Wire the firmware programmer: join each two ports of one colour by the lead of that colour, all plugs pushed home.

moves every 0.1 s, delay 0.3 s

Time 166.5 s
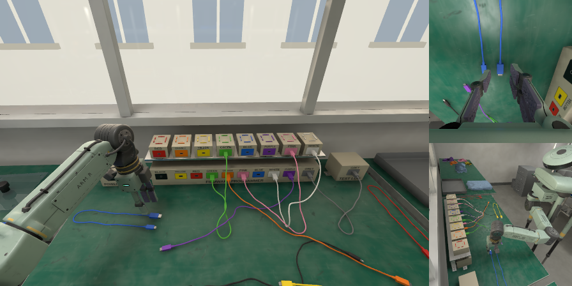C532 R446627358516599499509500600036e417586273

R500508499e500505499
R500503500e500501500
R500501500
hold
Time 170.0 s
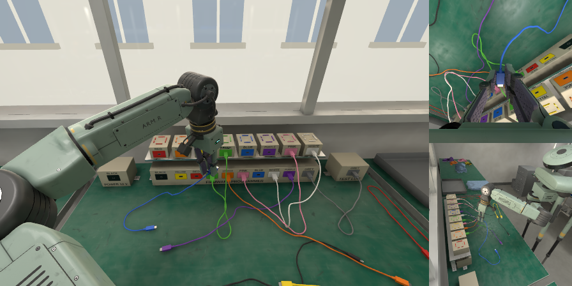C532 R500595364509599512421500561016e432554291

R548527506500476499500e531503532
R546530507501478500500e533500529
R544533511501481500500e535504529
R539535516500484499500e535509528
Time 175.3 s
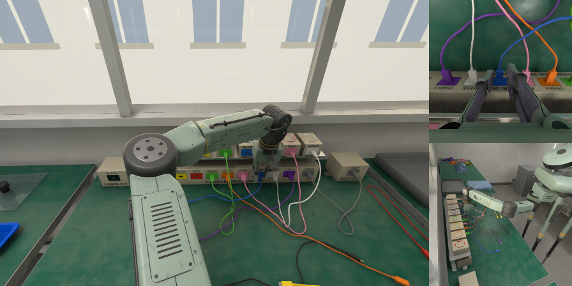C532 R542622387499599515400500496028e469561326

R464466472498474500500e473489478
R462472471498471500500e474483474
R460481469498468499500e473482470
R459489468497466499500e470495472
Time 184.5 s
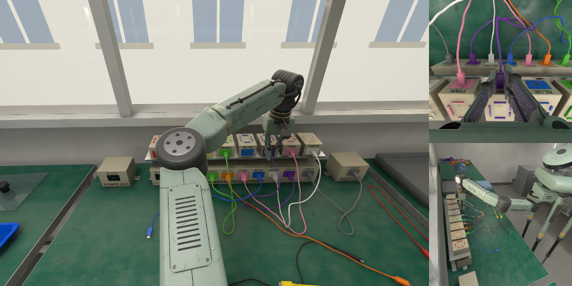C532 R550602393500600506400501497012e484560330

hold
R500500500
hold
hold
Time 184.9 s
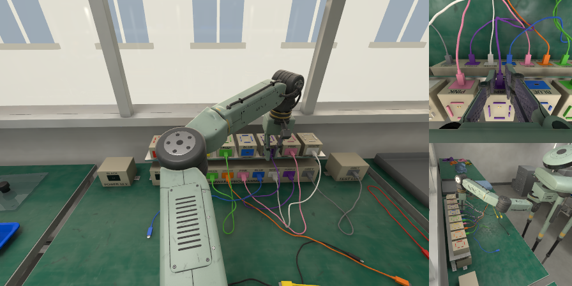C532 R550602393500600506400500497022e484560330

R500493497e498493497
R496485492500501500518
R482482485500505500500
R466485480500511499500
R456491478500520499500
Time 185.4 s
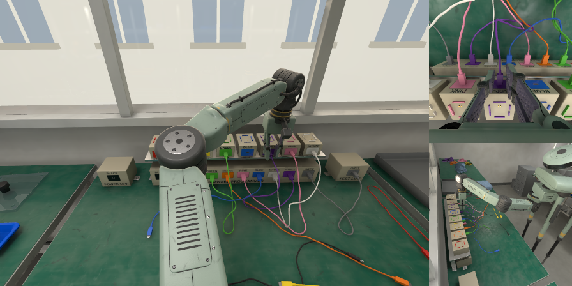C532 R550600392500600507400500497022e484559330

R454496479499528500500e453503480
R456500481499532501500e458506480
R459500482499535500500e463509481
R461501483499536500500e467506480
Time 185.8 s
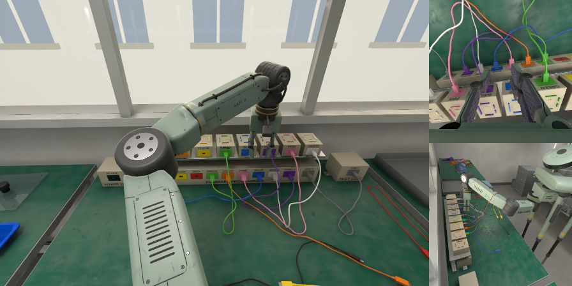C532 R532595382502600507403500526040e464558322

R463501485499537501500e470498477
R465500485500538501500e473501478
R467500486500537500500e476499478
R467501486499538500500e478498478
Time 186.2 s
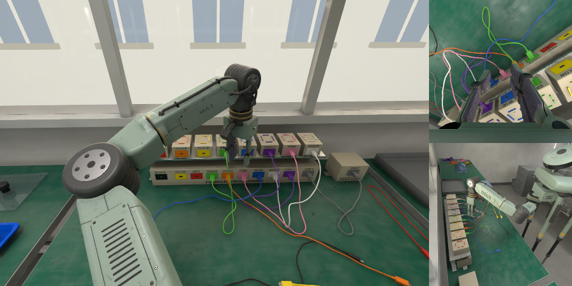C532 R515595375505600505430500572040e449559313

R467500487499538500500e481499480
R469502487499538500500e483498480
R469504487500538501500e483501480
R469506487500538501500e484499479
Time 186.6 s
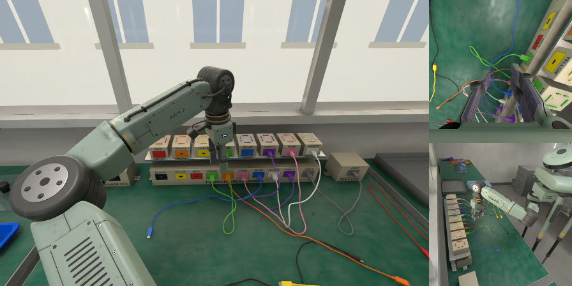C532 R503595370507600502473500596040e441559305

R470509487500538500500e485501480
R470512487500538500500e486498478
R471515487499537500500e487501480
R471516488499537500500e488504482
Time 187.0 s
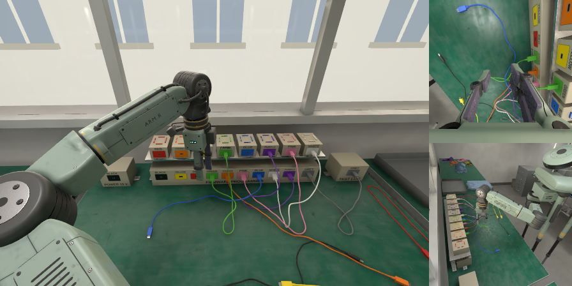C532 R489597364506600498529500596040e433559297

R470519488500538500500e488504480
R470523487500537500500e487509479
R469526486500536501500e486518480
R469529486500534500500e486523480
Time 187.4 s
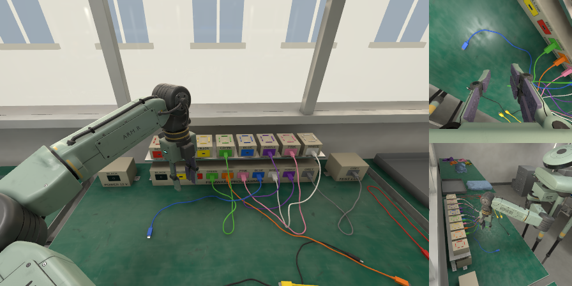C532 R475605358504600495580500560040e426561285

R468529486500531500500e487521478
R472526488500524500500
R476522490500516501500
R483516492500509501500
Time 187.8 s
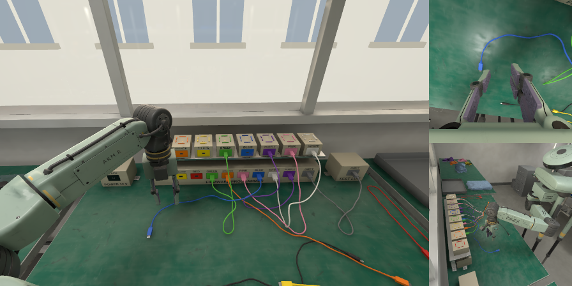C532 R463616353502600493598500519040e421567278

R489509495
R496504498
hold
R500500500
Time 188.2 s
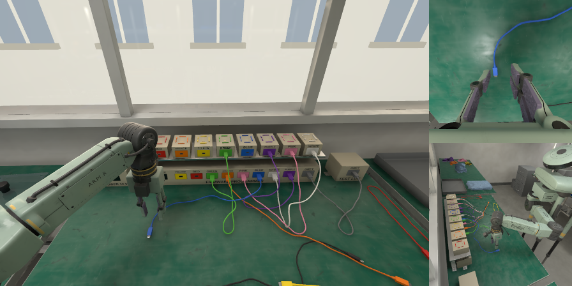C532 R453624348500600494600500497040e417574270

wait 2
R497508499500498500483
R494517497500496500500
R494522496500496499500e497510492
R495523496500496499500e498509494
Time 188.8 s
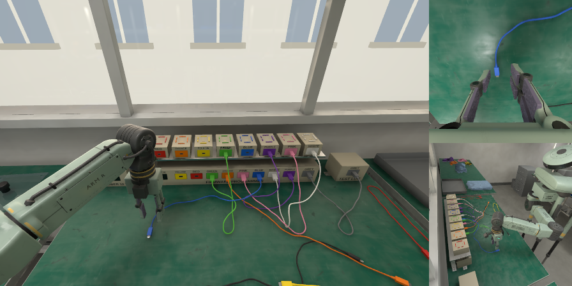C532 R453625348499600493600500498040e417575270

R497520497
R499515499
R499508500
R500503500
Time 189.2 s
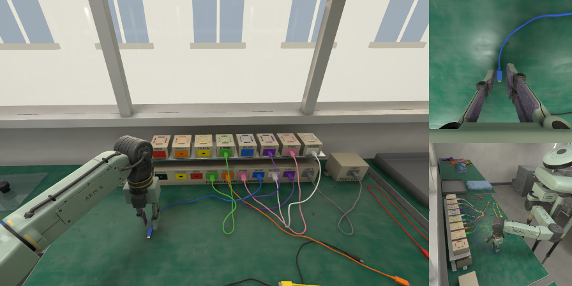C532 R450633347501600493600500504023e416579267

R500501500
hold
R500501500500500500477
hold
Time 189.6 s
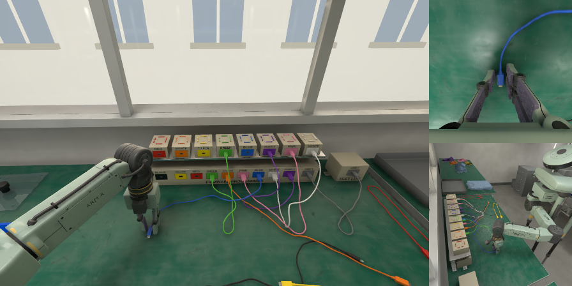C532 R450637347501600493600500504023e416581267

hold
hold
hold
hold
hold
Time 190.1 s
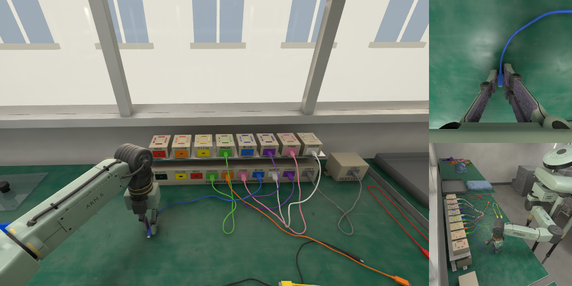C532 R450638347501600494600499504013e416581267

hold
hold
hold
R500492500
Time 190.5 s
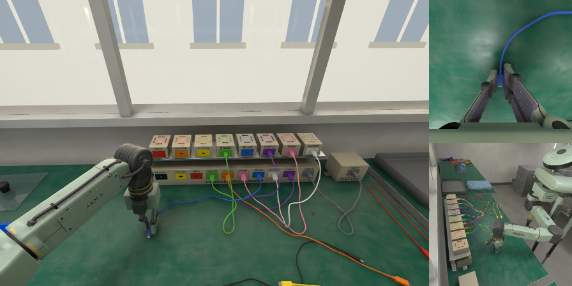C532 R450638347501600493600499504012e416581267

R501482501500498501500
R509470503500491500500
R518464506499482500500e505479513
R528467510499473500500e508475519
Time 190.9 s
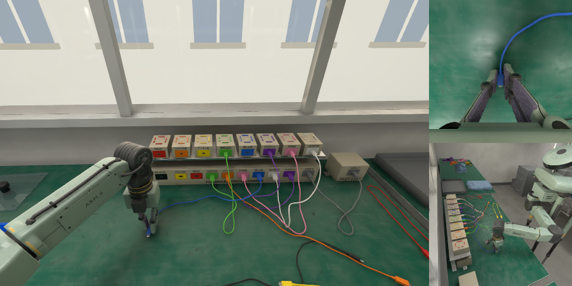C532 R450635347501600493600500505012e416581267

R535475512500466500500e509478520
R536482512500463500500
R534485511500463500500
R533485511501461500500e510484516
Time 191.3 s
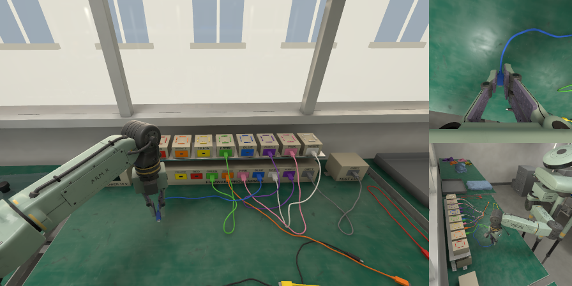C532 R459621350502600493593500536012e418572272

R531485510501461499500e510481513
R529484509500460499500e511480513
R527484509500460500500e512479512
R527484509500460500500e513478511
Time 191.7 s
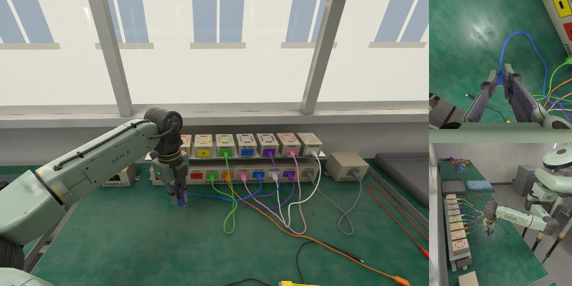C532 R474614355505600496559500580012e422565280

R526483508500461500500e514477510
R526483508500461500500e512488513
R526484508500461500500e511496516
R527484509500460499500e512500519
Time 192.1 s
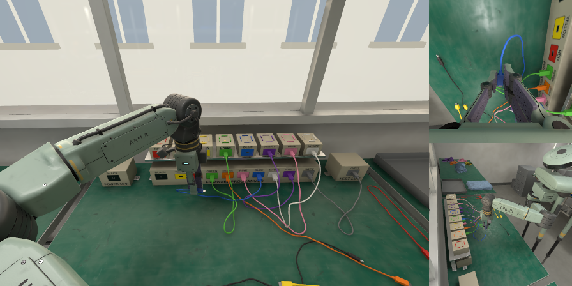C532 R486607358506600500503500600012e428556286

R528485510501461500500e515496519
R531487511500460500500e518498523
R533489511500461500500
R536492511500461500500e524496525
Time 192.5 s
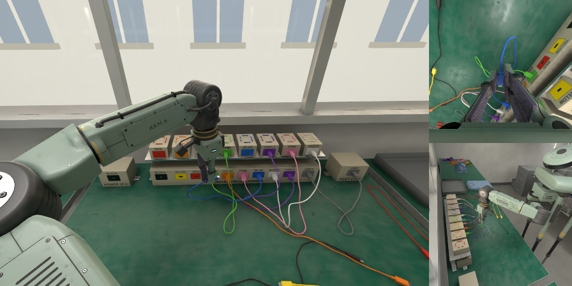C532 R500599363505600504441500581012e435551295

R539495513501462500500e528497527
R541500517501464500500e532496528
R539503521500468500500e534504530
R533508526500476499500e533510529
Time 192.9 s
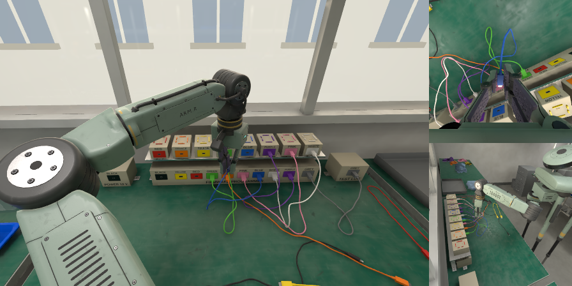C532 R515595368502600506406500535012e447549306

R523512531501485500500
R512512530501493500500
R504511525
R499508518
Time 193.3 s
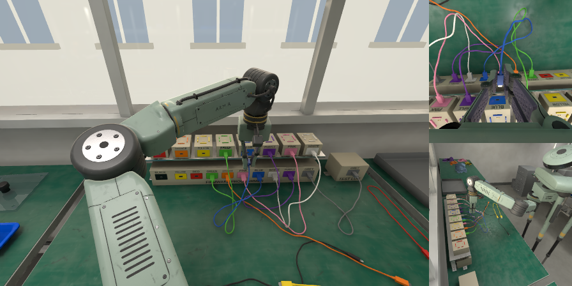C532 R528598377500600505400500501012e458551316

R498504511
R499502505
hold
hold
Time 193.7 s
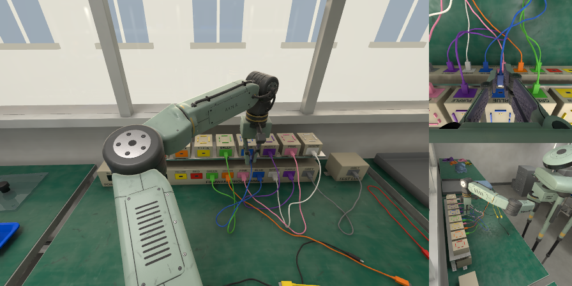C532 R531602386500600506400500497012e466554322

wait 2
R499500504
R499499507500499499500
R500500507
R500500506501500500500
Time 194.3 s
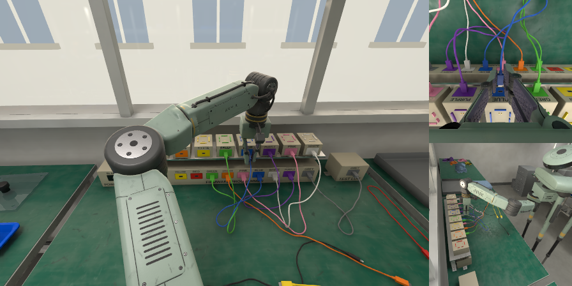C532 R530602387500600506400500497012e466555322

R500500505
R500500505
R500500506
R500500507
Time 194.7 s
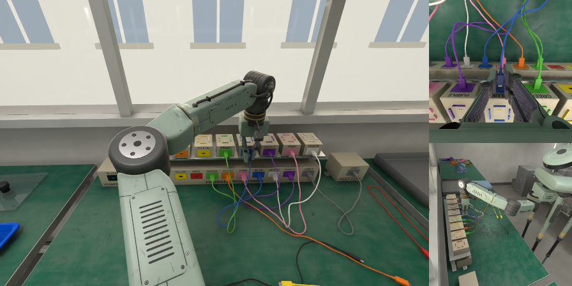C532 R530602390500600507400500497012e467556323

hold
hold
R500500505
hold
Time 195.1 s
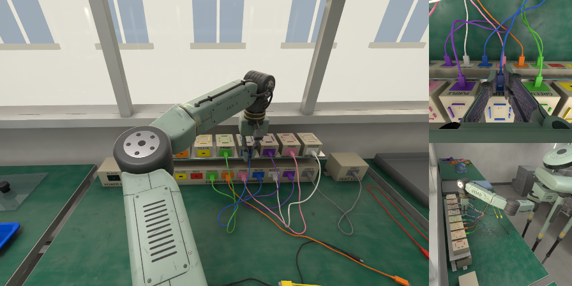C532 R530602392500600505400500497012e469556324

hold
R500500506
R500500508
R499500509e502497500
R499500509
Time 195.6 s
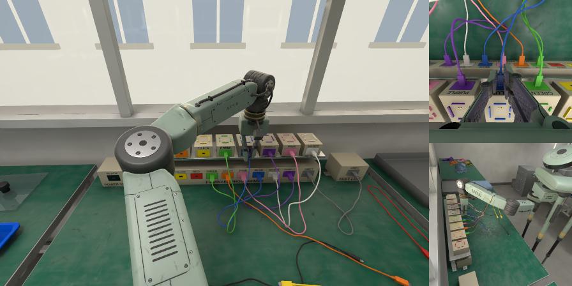C532 R530602392500600506400500497012e469556324

hold
hold
R500500503
R500500499
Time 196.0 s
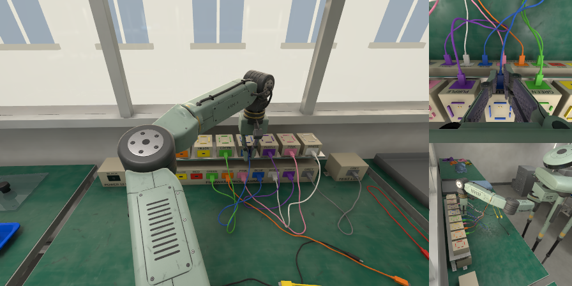C532 R530602393500600504400500497012e470556325

R499500498
hold
hold
R499500499499500500510
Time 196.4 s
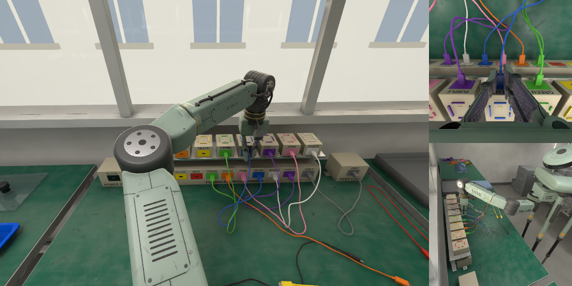C532 R530602392500600507400500497012e469555323

hold
R500500499
hold
hold
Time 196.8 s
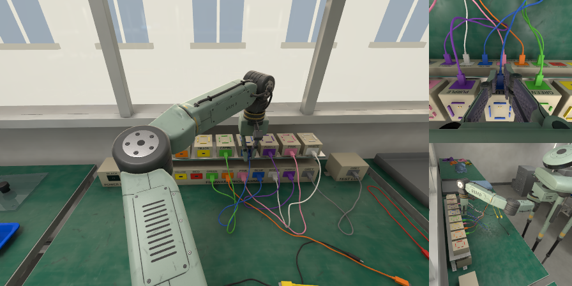C532 R530602392500600507400500497016e468556323

hold
R500493497
R500487493
R501482481
R501482470e485485486
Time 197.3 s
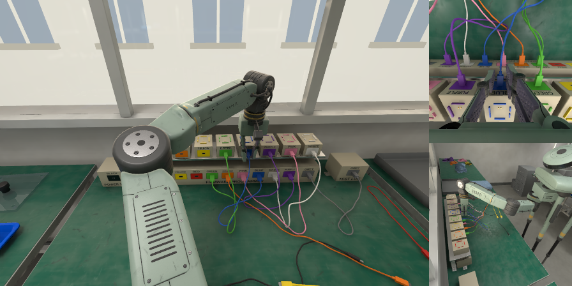C532 R530602392500600506400500497022e468556323

R501487464e482486484
R501493462e482491485
R501497471
R501499483
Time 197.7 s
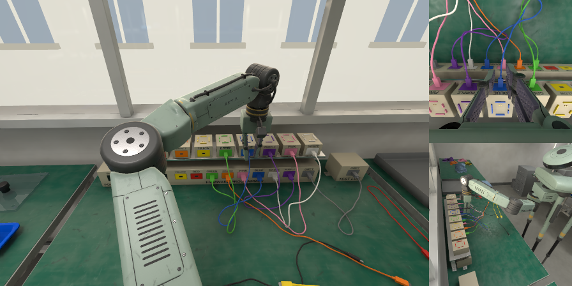C532 R530596384500600507400500497022e465551320

R500500492
hold
R500500500
hold
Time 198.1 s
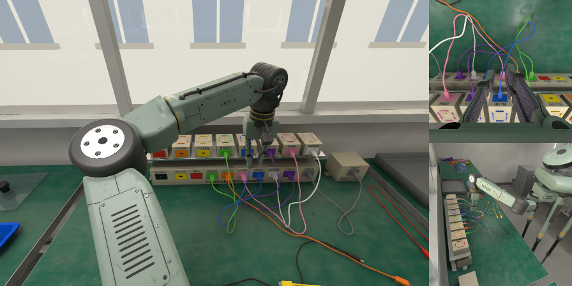C532 R531593372500600507400500497022e459548315

hold
B499496500
B496490500
B492482500
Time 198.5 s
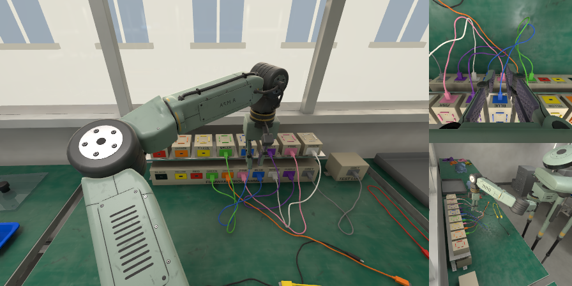C532 R531593371500600507400500497022e458548315

B489475500
B487470500
B485465500
B483462500
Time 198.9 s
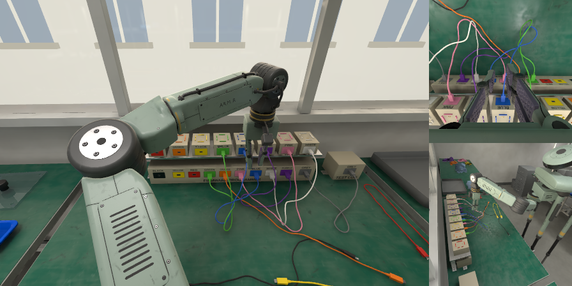C533 R531593371500600506400501497022e459548315

B483462499
B483461499
B484462500
B486466500
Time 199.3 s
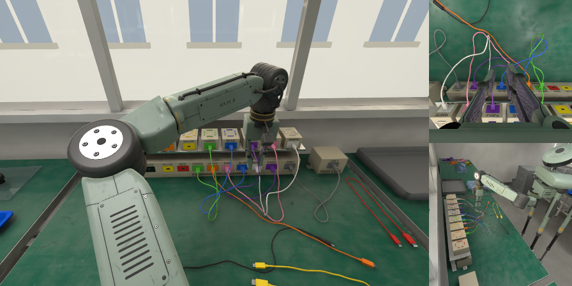C532 R531593371500600506400500497022e460548314

B488471500
B490477500
B492483500
B495489500
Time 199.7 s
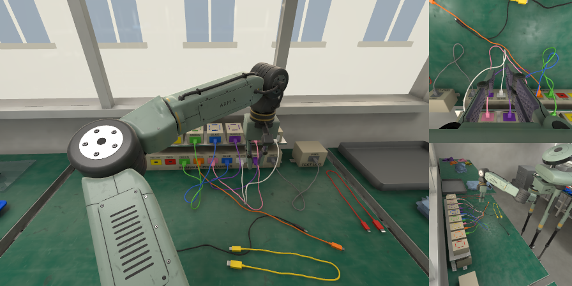C532 R531593371500600507400500497022e458548315

hold
hold
hold
hold
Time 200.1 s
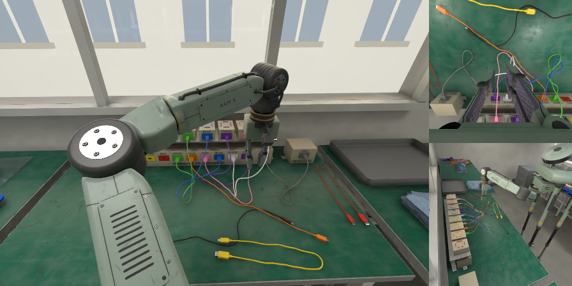C532 R531593371500600507400500497022e458548315

hold
hold
R507503499500503500518
R517506497500508500500
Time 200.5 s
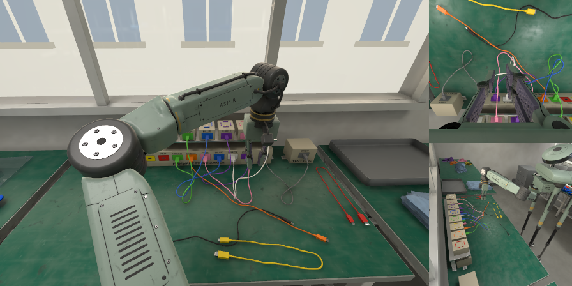C532 R531593371500600506400500497022e458548315

R529510496501518500500
R537512495501527500500e519509515
R540513494501533500500e522510516
R541514494501538499500e522514516
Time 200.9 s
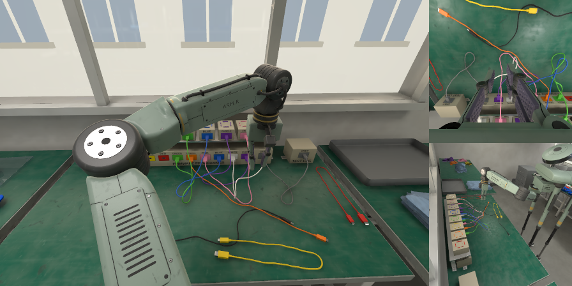C532 R534594370501600506400500502027e460549317

R537513495501540499500e521516515
R535512495501542499500e521516514
R533511495501542499500e520515512
R532511495501543499500e522516512
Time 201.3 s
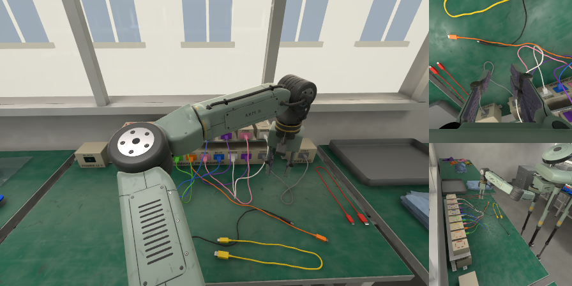C532 R551600368504600507412500548040e469554323

R531510496501543498500e522516511
R531511496500543498500e524515510
R530511497500542499500e527514509
R531510496500542499500e530512508
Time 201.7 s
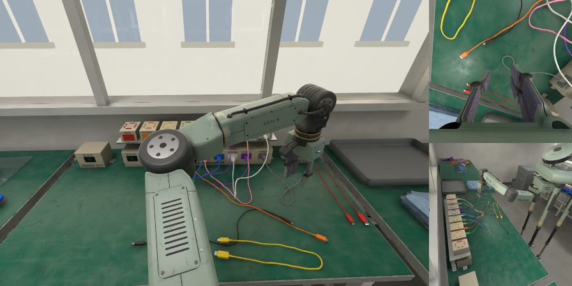C532 R566605366508600504459500591040e479561329

R532510496500542498500e529512506
R531510496500542498500e532510505
R532511496500542499500e535510503
R534511496500543499500e541510502
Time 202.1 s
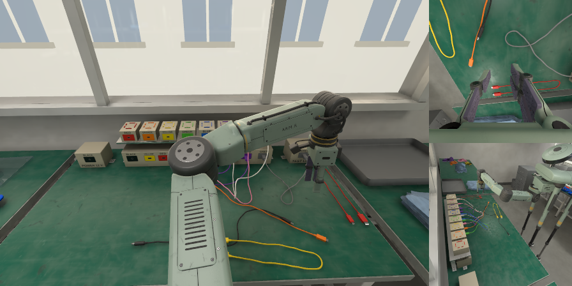C532 R579610364511599497522501597040e491567333

R536512496499542499500e542508498
R538513495499541499500e546506495
R541514495500539499500e551505492
R541513494500535499500e554504489
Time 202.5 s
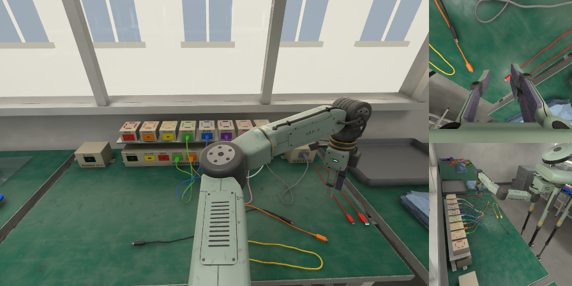C532 R594614362508599489576501565040e507572335

R537512494500527499500e549504487
R532511496500519499500e540503485
R523507498501510500500
R515504498501504500500
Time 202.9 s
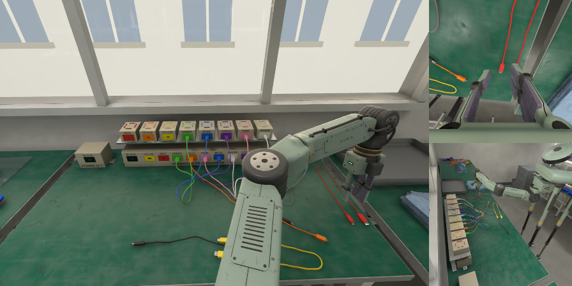C532 R611620360501599484599501511040e530574331

R506502499
hold
hold
hold
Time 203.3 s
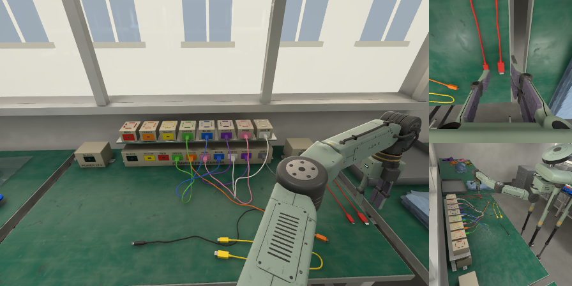C532 R622623358498599484600501493040e544575325

hold
R500508500500498500485
R499516499500496500500
R497522498500495500500
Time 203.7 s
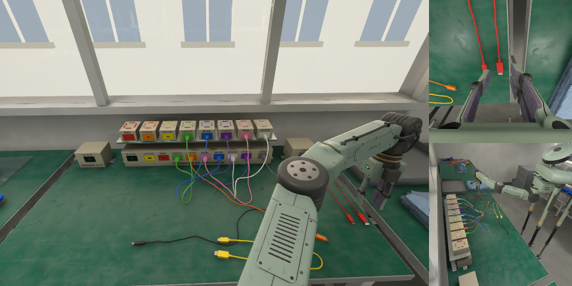C532 R622624358499599484600500493040e544575325

R497524498500495499500
R498521499
R500514500500499500500
R500508500
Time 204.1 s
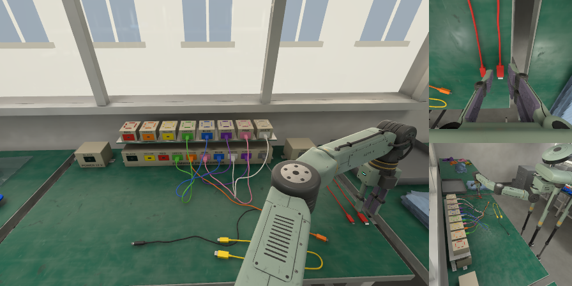C532 R621633358500599484600500500025e540580328

R500504500
hold
hold
R500501500500500500475
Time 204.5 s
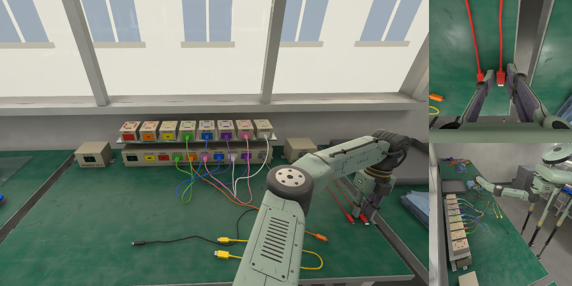C532 R621636357500599484600500500025e540583328

hold
hold
hold
hold
hold
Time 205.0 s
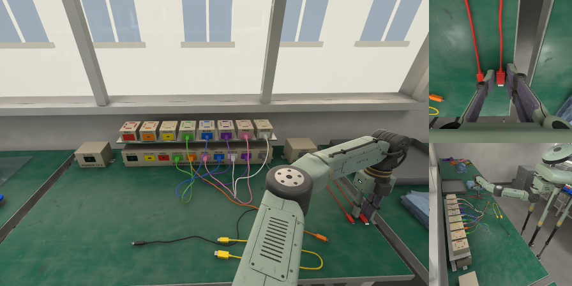C532 R621636358501599485600499500022e540583328

hold
hold
hold
hold
